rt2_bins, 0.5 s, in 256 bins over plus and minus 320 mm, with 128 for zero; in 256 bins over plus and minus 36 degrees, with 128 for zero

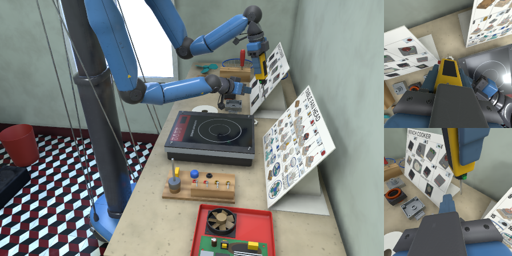R 537 133 186, 67 64 -39, 73 -66 18, 0. L 582 151 282, 24 -5 -97, -45 -89 -6, 46. Base. Camera 496 -1080 742, -15 83 -53, 99 16 -3

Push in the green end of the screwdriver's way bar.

0 128 127 128 128 128 128 255 134 77 132 127 141 72 163 128 128 128
